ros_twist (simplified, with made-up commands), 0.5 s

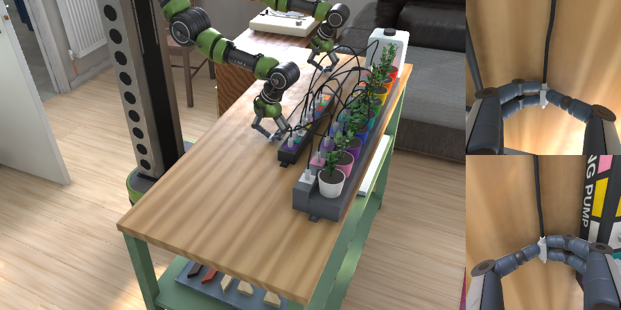R 620 -274 805, 14 -1 -99, 99 -1 14, 8, tips 0 -13 129, 12 12 131, -12 12 131. L 621 239 807, 14 0 -99, -99 0 -14, 6, tips 0 12 127, 12 -11 131, -12 -11 131. Base. Camera 1097 -1332 1627, -41 68 -61, 88 47 -6

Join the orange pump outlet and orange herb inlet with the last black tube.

right_twist: {linear: {x: -0.048, y: 0.055, z: 0.075}, angular: {x: 0.38, y: -0.58, z: -0.42}}
right_gripper: {position: 0.000}
right_thumb: {thumb_x: 0.000, thumb_y: 0.000, thumb_z: 0.000}
right_index: {index_x: 0.000, index_y: 0.000, index_z: 0.000}
right_middle: {middle_x: 0.000, middle_y: 0.000, middle_z: 0.000}
left_twist: {linear: {x: -0.039, y: -0.094, z: 0.076}, angular: {x: -0.35, y: -0.61, z: 0.39}}
left_gripper: {position: 0.000}
left_thumb: {thumb_x: 0.000, thumb_y: 0.002, thumb_z: 0.002}
left_index: {index_x: 0.000, index_y: 0.002, index_z: -0.001}
left_middle: {middle_x: 0.000, middle_y: 0.000, middle_z: 0.000}
cmd_vel: {linear: {x: 0.000, y: 0.000}, angular: {z: 0.000}}
